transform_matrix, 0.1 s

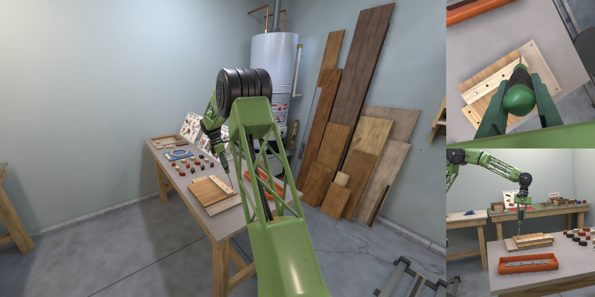R 884 7 207, -14 -29 -95, -98 -8 17, 33. Base. Camera 31 178 670, 91 -17 -38, -19 -98 0
matrix: 0.120 -0.983 -0.138 0.884 -0.953 -0.075 -0.292 0.007 0.277 0.167 -0.946 0.207; gripper: 0.033
base: 0.000 0.000 0.000

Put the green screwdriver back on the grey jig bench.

matrix: 0.440 -0.883 -0.164 0.878 -0.841 -0.341 -0.421 0.010 0.315 0.323 -0.892 0.197; gripper: 0.023
